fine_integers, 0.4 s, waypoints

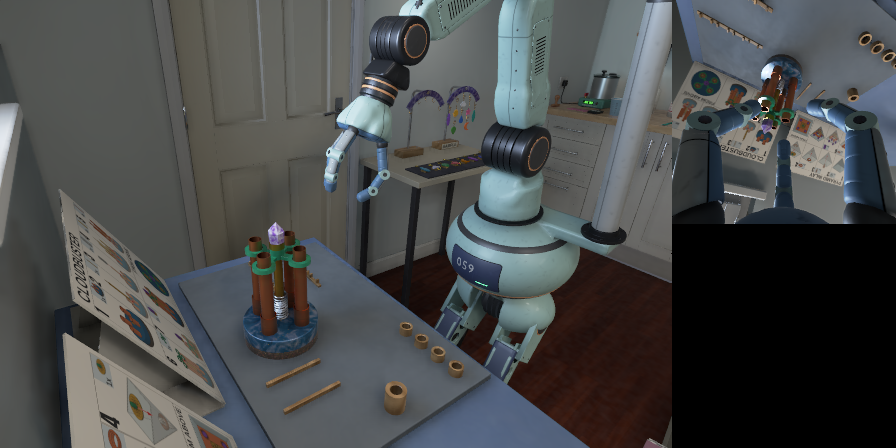R 492 -6 269, 44 -1 -90, 9 100 4, 60, tips 0 -38 147, 33 19 146, -33 19 146. Base. Camera 896 515 509, -54 -72 -43, -80 60 1
49212,-619,26908,1352,26853,219,5994,0,-3801,14664,3315,1863,14643,-3286,1881,14638,0,0,0

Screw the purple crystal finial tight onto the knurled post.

done
